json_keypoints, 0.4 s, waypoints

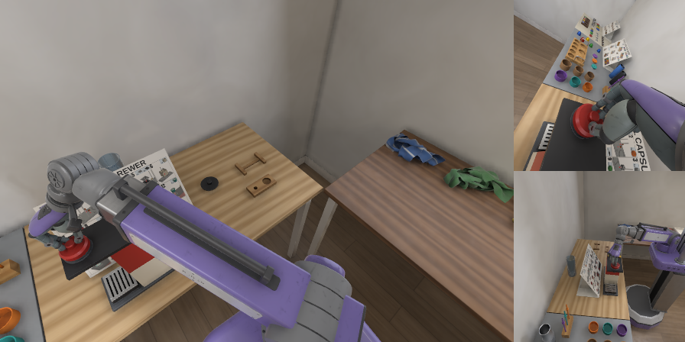R 493 365 332, 0 1 -100, 26 97 1, 16, tips 15 29 122, 25 63 123, 6 58 122, -8 29 64, -17 31 56. Base. Camera 21 129 894, 55 -36 -75, -55 -84 0
{"arm": {"points": [492.8, 364.5, 452.3, 488.2, 347.7, 332.2, 497.6, 382.6, 332.4], "thumb": [14.7, 29.2, 122.1], "index": [24.6, 63.1, 122.9], "middle": [5.9, 57.6, 122.1], "ring": [-8.0, 28.6, 64.4], "little": [-17.2, 31.3, 56.2]}, "base": [0.0, 0.0, 0.000]}

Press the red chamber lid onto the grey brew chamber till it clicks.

{"arm": {"points": [496.8, 363.7, 466.3, 488.1, 332.9, 346.3, 504.6, 394.4, 346.2], "thumb": [14.7, 17.6, 121.4], "index": [23.6, 78.7, 123.0], "middle": [6.1, 77.5, 122.2], "ring": [-8.4, 29.6, 70.2], "little": [-17.0, 31.3, 65.5]}, "base": [0.2, -0.2, 0.000]}
